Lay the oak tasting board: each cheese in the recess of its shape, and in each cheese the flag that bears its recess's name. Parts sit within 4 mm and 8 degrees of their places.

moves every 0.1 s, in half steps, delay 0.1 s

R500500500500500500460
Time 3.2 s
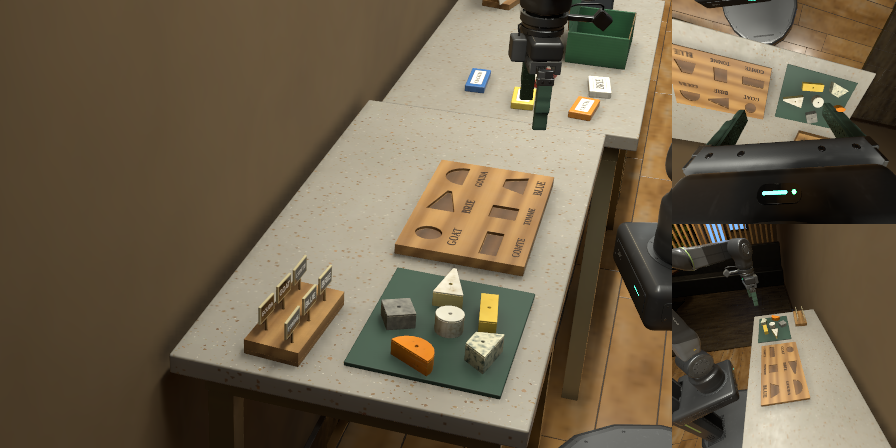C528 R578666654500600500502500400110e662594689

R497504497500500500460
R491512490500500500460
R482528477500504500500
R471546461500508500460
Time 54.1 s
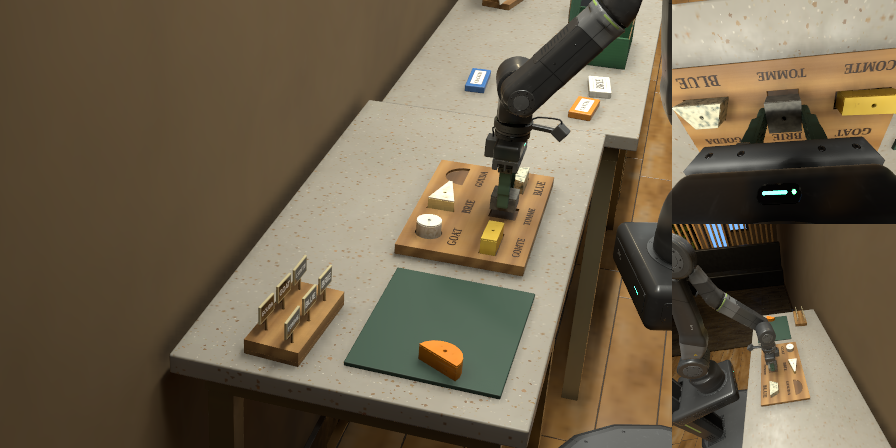C528 R582735715500600500471500404047e630600694

R503512499
R501518498
R501520498
R502516501
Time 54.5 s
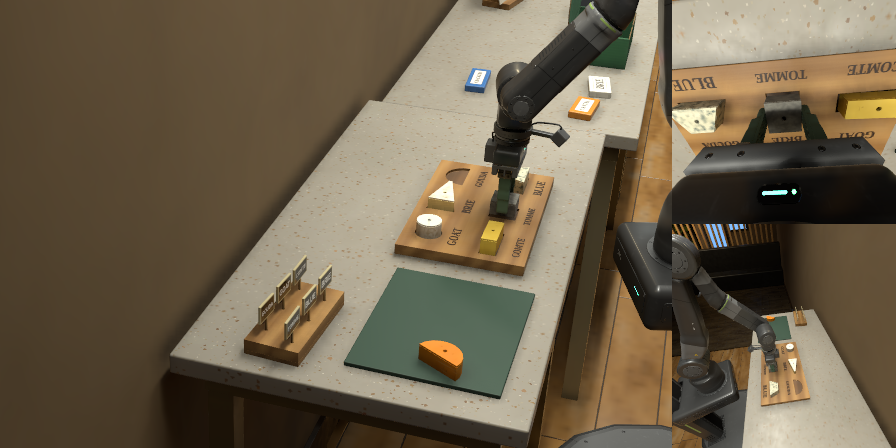C528 R582739714500600500471500404047e626601694

R502510501
hold
hold
R501500498500502500516
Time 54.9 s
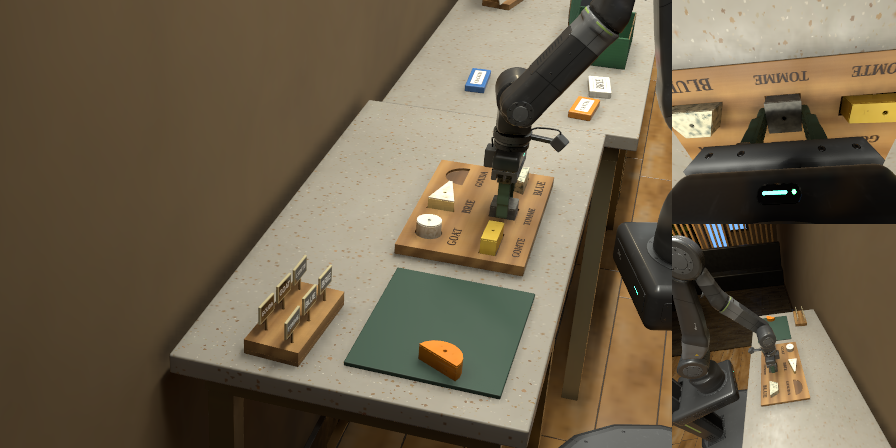C528 R582740714500600500471500404047e625602695

hold
R500500500500500500500
hold
hold
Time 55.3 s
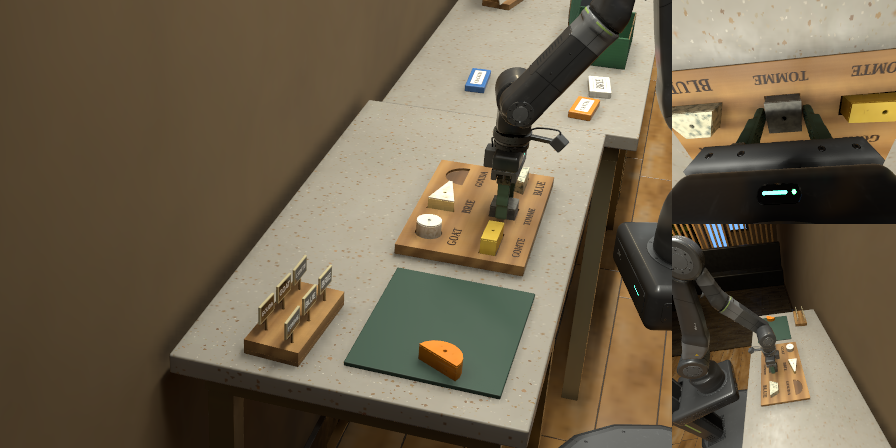C528 R582740714500600500470500404063e625602695

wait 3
R503486499
R501470498
R498446490
R493434475500500500497
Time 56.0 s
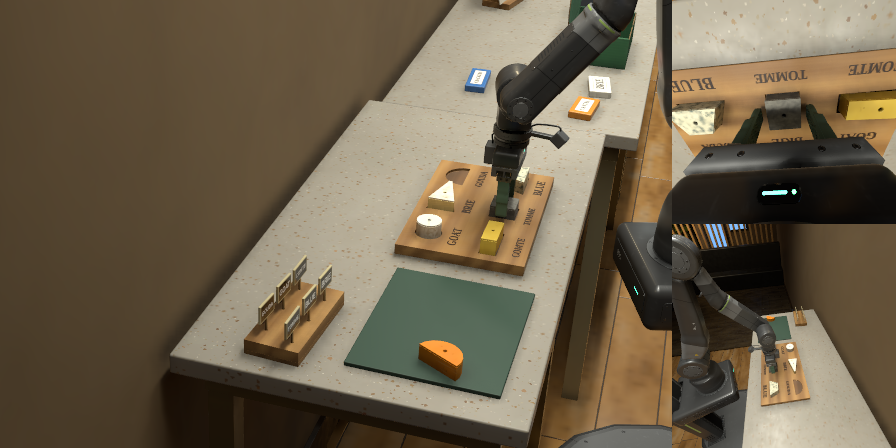C528 R582736714500600500470500405063e631600694

R484444441500504500500
R475468411500508500500
R469488393500510500500
R467498390498514499500
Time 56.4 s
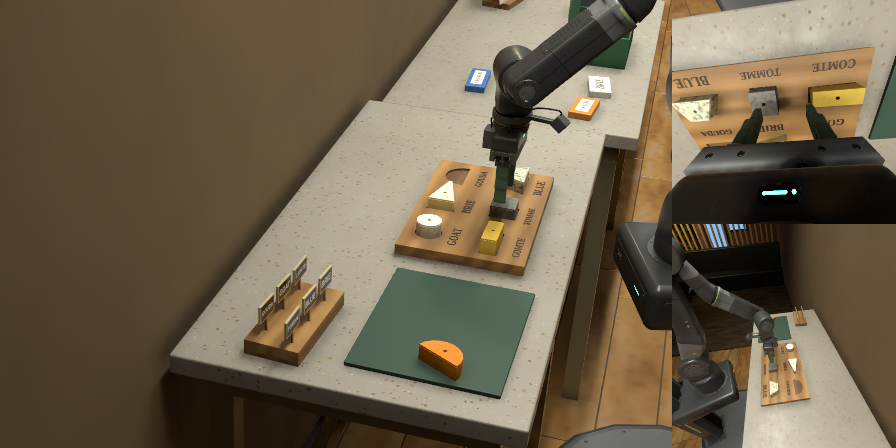C528 R578726700500600501467501406060e637598688

R467504390498516499500
R467506390497516501500
R467506388497516501500
R468506391498518499500
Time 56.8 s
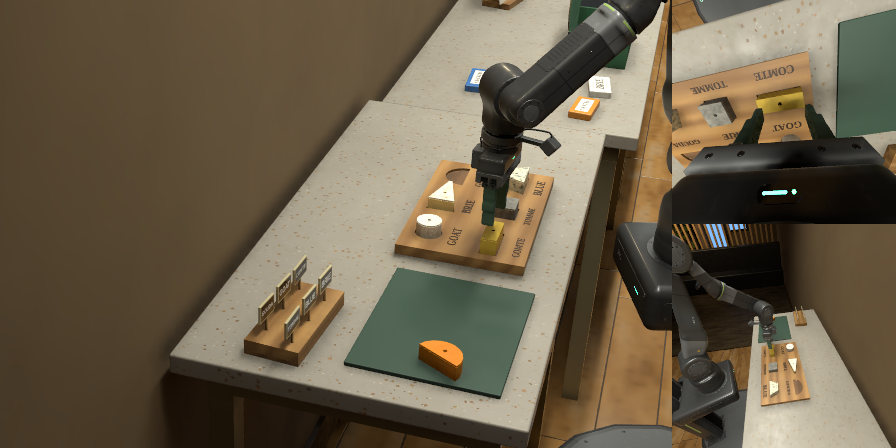C528 R570727677500600501456501410060e632600679

R467506390500518500500
R467504390499518502500
R467504390497516501500
R468504393497516501500
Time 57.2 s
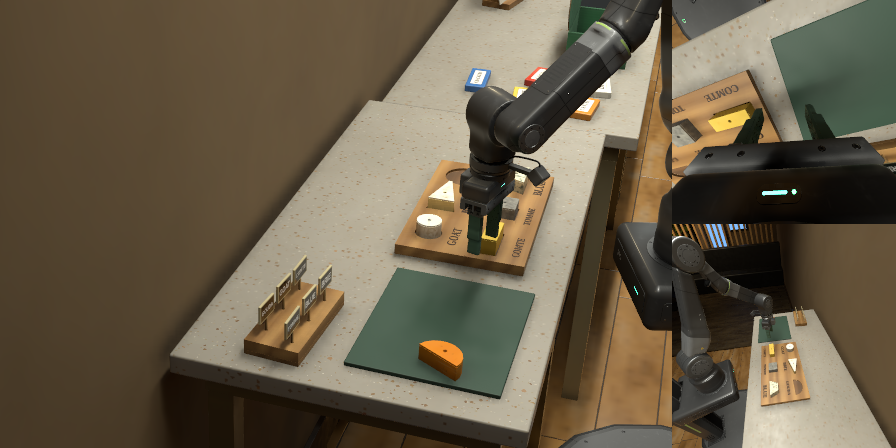C528 R563728653500600501445501416060e626604668

R468506393498516499500
R468504391498518499500
R468504391499518502500
R468504393499516502500
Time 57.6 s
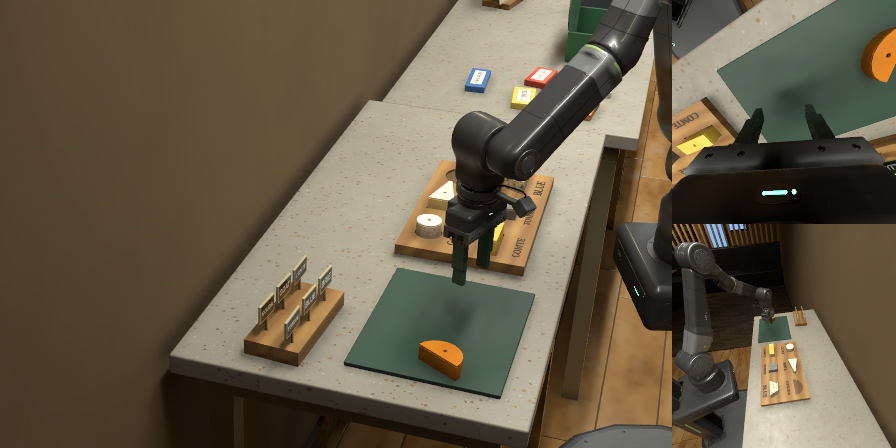C528 R556729630500600500435501424060e620611656

R469504393498514499500
R469502395498512499500
R472502408499508502500
R478502423499504502500
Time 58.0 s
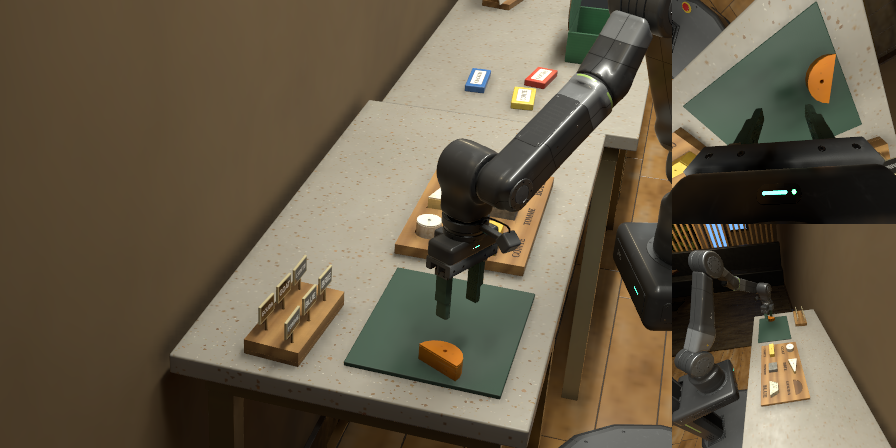C528 R549730607501600501428501431060e614620644

R486500446
R492500468
R497498486
hold
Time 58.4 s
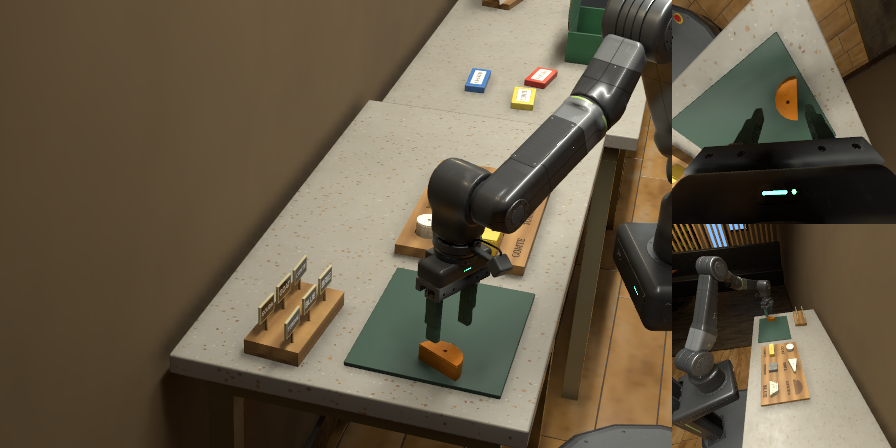C528 R546730596500600501427500432060e613624639

hold
hold
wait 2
R502498505
hold
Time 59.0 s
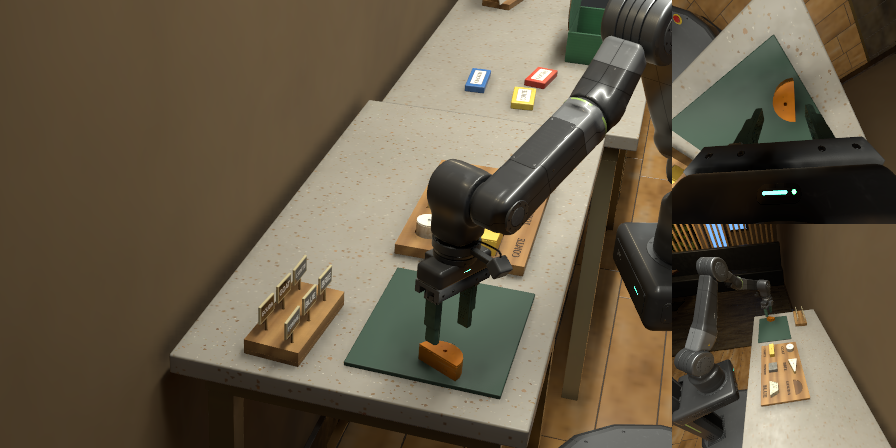C528 R546730596500600500427500432060e613624639

hold
hold
R502512501
R502526501
R503542503
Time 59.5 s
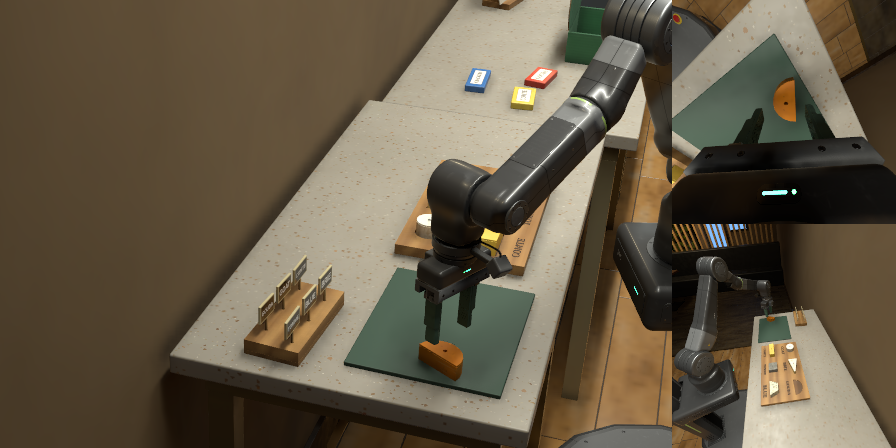C528 R546732596500600500427500432060e612625638

R501548503
R501540503
R502526501
R504512502
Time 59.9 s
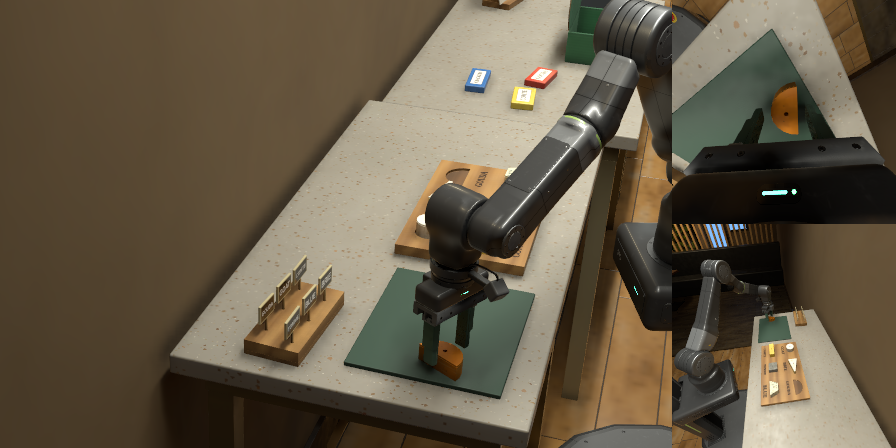C528 R546741596500600500427500432060e609628636

hold
hold
R501496503500502500477
hold
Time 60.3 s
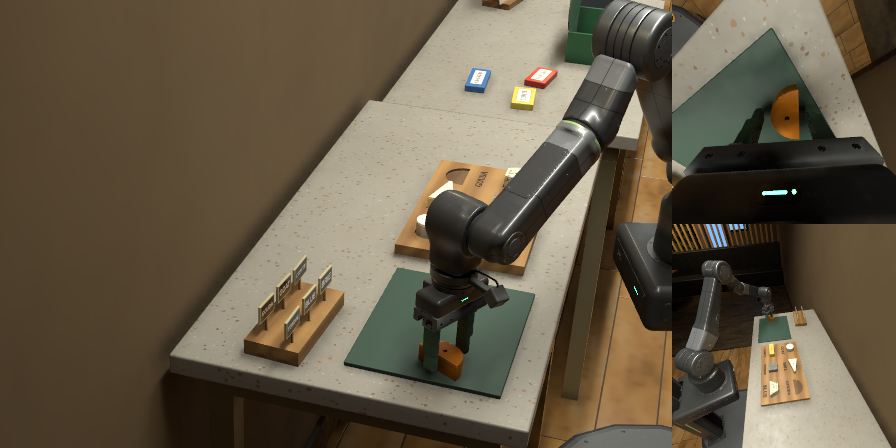C528 R546742596500600500427500432060e609628636

hold
hold
hold
hold
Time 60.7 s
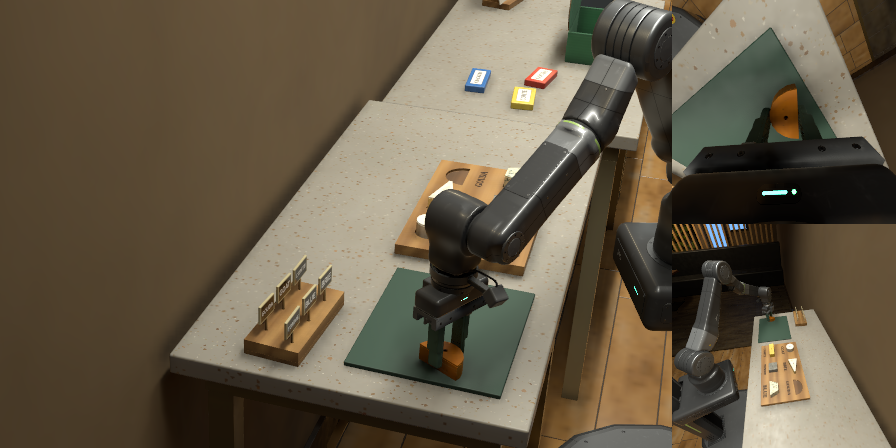C528 R546742596500600500426500432038e609628636

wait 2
R502486501500500500497
R502470501500500500496
R503446503497498501508
R503428514
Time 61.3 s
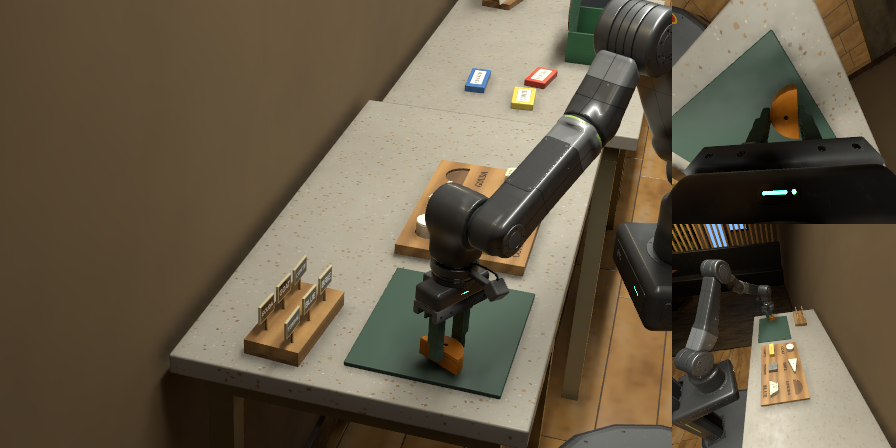C528 R546736596500600500427500432038e611626638

R506430546500494500500
R509448580501488498500
R513470601500480500500
R514486610500472500500
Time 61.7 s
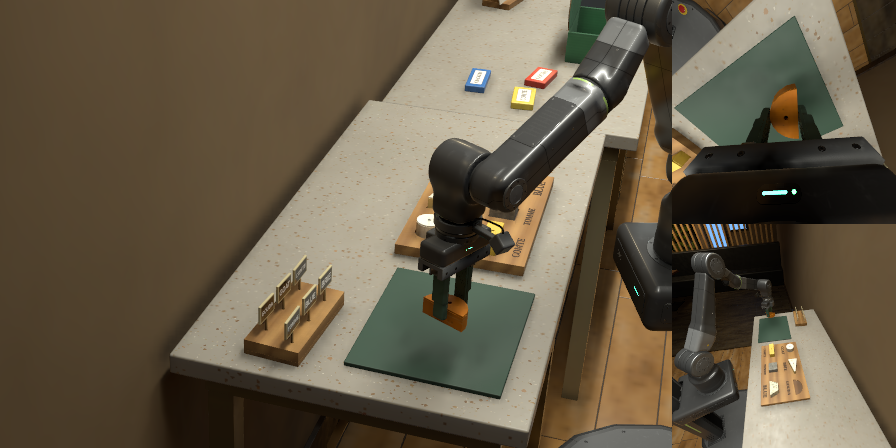C528 R547725611500600499433500426038e616616648

R513496612502462501500
R514498610502456501500
R514498610500452500500
R513498612500450500500
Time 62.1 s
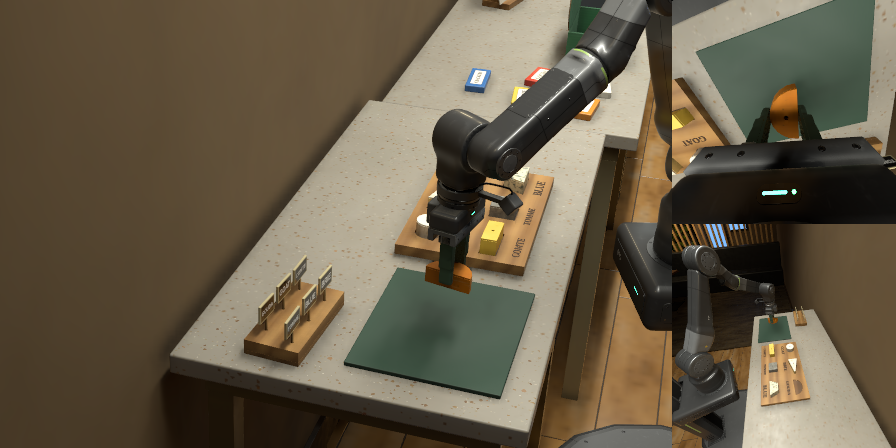C528 R550725634500600499459499409038e619610660

R513498612502448501500
R514498610502448501500
R514498610500448500500
R514498610500450500500
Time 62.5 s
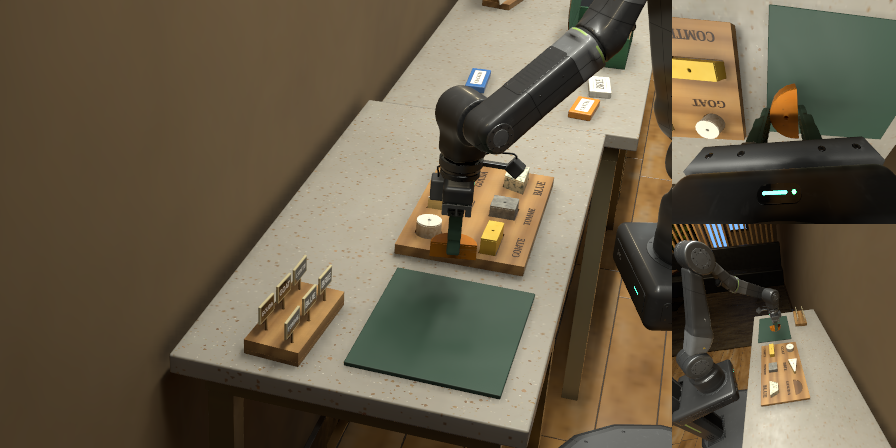C528 R552725658500600499496499400038e621606671

R514498610502450501500
R514498610502448501500
R514498610502448501500
R514498610503450499500
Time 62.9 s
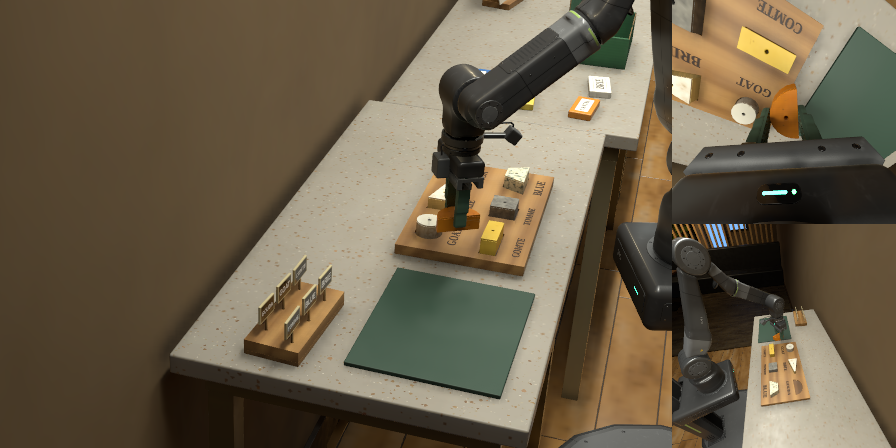C528 R555725681500600499533499406038e623603681

R514498610503450499500
R514498610500448500500
R514498610500448500500
R514498610502448501500
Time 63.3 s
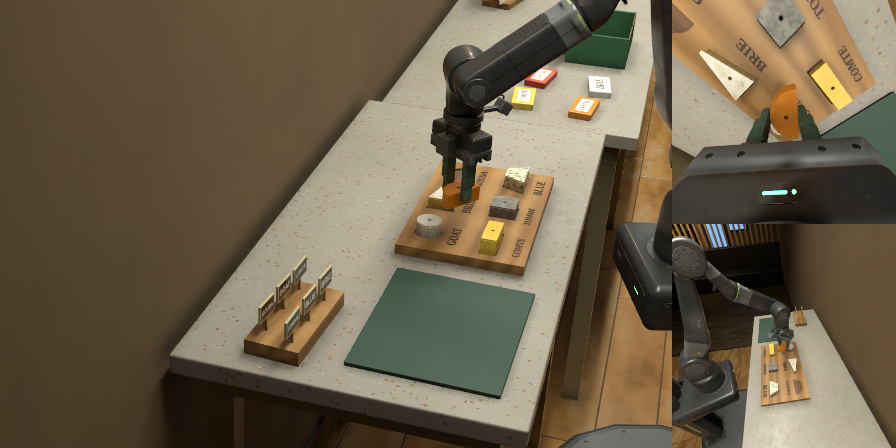C528 R558725705500600499565499424038e623603690

R513500608502448501500
R513500608502450501500
R512498610500454500500
R514498610500460500500
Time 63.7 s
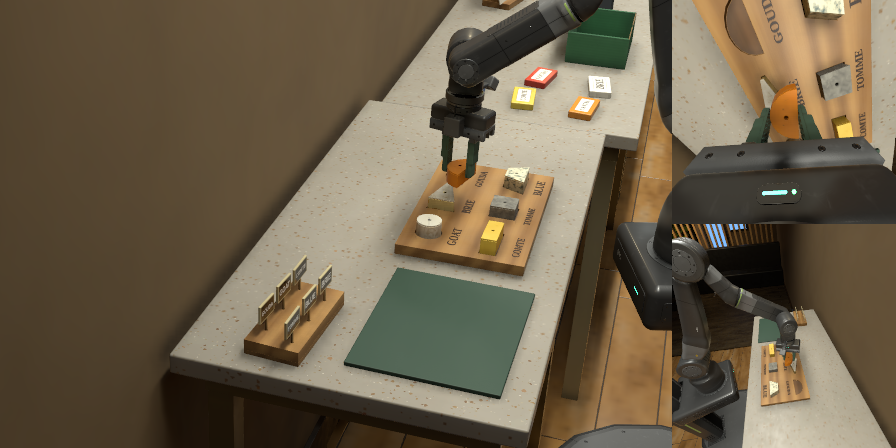C528 R561725728500600499588500453038e622603700

R513506608502468501500
R513516601503476499500
R508528582503486499500
R506540557502494501500
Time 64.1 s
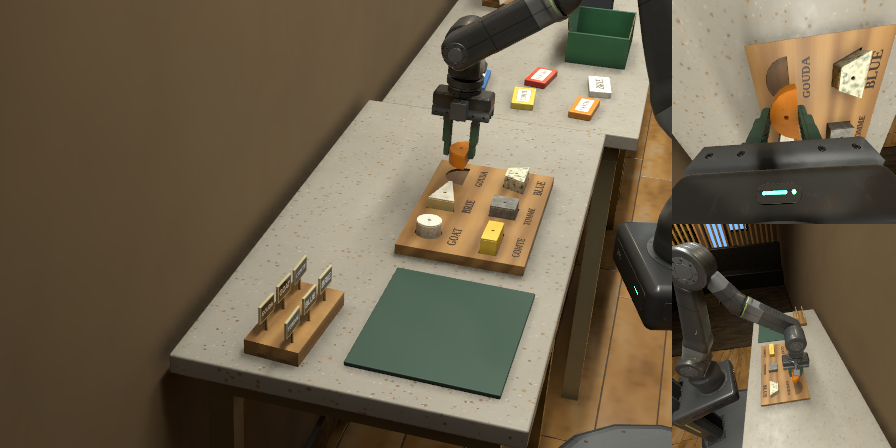C528 R563729749501600499595499469038e618607710

R503538529
R502528510
R503514499
R503502497500500500500
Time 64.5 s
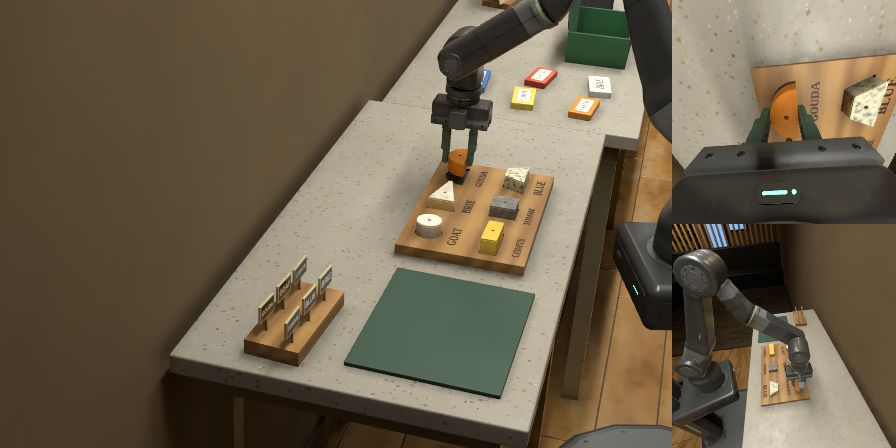C528 R563735753500600500595500470038e614610714

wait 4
R501498498
R502498496
hold
R502498496
